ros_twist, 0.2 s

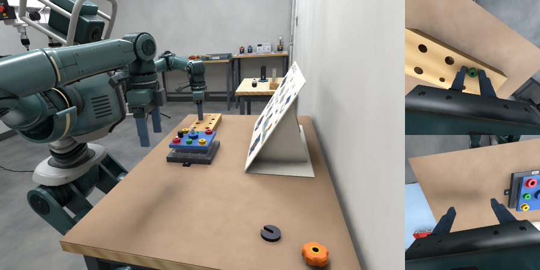R 359 -193 164, -1 0 -100, -10 99 0, 81. L 336 318 46, 1 0 -100, -26 97 0, 30. Base. Camera 658 -741 395, -27 89 -37, 96 26 -7

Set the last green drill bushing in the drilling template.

right_twist: {linear: {x: 0.000, y: 0.000, z: 0.000}, angular: {x: 0.00, y: 0.00, z: 0.00}}
right_gripper: {position: 0.081}
left_twist: {linear: {x: 0.000, y: 0.000, z: 0.000}, angular: {x: 0.00, y: 0.00, z: 0.00}}
left_gripper: {position: 0.000}
cmd_vel: {linear: {x: 0.000, y: 0.000}, angular: {z: 0.00}}
